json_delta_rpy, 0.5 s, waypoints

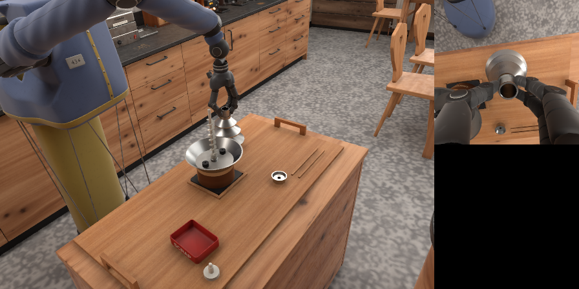R 625 247 198, 0 0 -100, 34 94 0, 26, tips 0 -24 176, 15 24 178, -15 25 178. Base. Camera 1296 -821 863, -47 69 -55, 85 51 -8

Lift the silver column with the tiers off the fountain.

{"arm": {"position": {"x": 0.2, "y": -0.9, "z": -3.6}, "rotation": {"roll": 0.2, "pitch": -0.2, "yaw": 0.0}, "grip": 0.07, "thumb": {"thumb_x": 0.0, "thumb_y": 16.8, "thumb_z": -6.5}, "index": {"index_x": 0.0, "index_y": -13.0, "index_z": -4.6}, "middle": {"middle_x": 0.0, "middle_y": -15.0, "middle_z": -5.0}}, "base": {"forward": 0.1, "left": 0.1, "turn_left": 0.0}}
